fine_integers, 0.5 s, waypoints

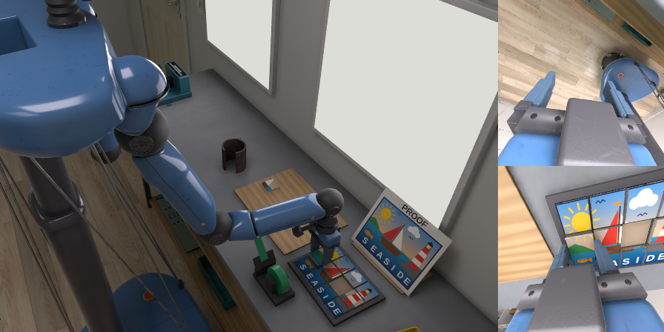R 500 -400 40, 0 0 -100, -11 -99 0, 49. L 173 561 -4, 0 1 -100, 26 -97 -1, 94. Base. Camera -151 -965 1092, 43 63 -64, 83 -56 1
49985,-39998,4032,31336,-1689,-22,4942,17263,56123,-424,-31094,-4062,-28,9400,0,0,0

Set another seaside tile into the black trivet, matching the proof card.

49903,-39951,3525,31318,-1710,-13,4688,17258,56132,-435,-31096,-4063,-28,9400,2,-12,-2
